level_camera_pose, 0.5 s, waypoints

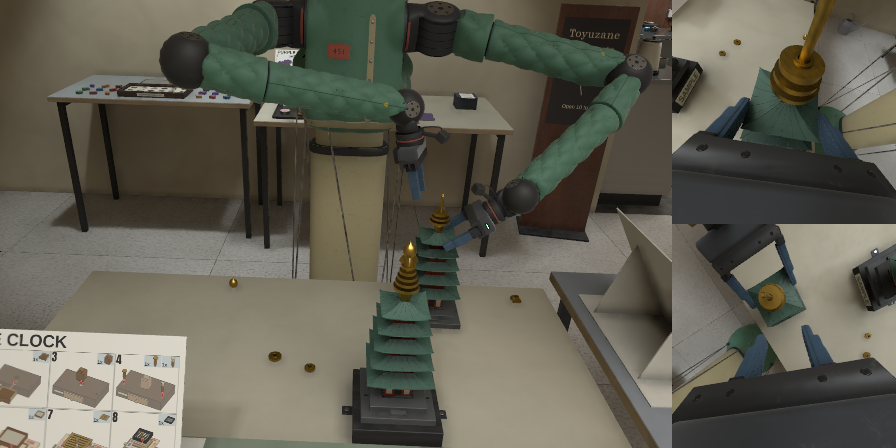R 220 528 1282, 23 97 -8, -32 0 -95, 49. L 301 652 1274, -81 58 4, 5 0 100, 92. Base. Camera 889, 1 44 90, 100 -3 0
R555632570523597492468500405049 L575663568419558504505500600092 B500500500

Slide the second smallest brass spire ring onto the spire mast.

R519658560514599495468500405049 L575663568419558504505500600087
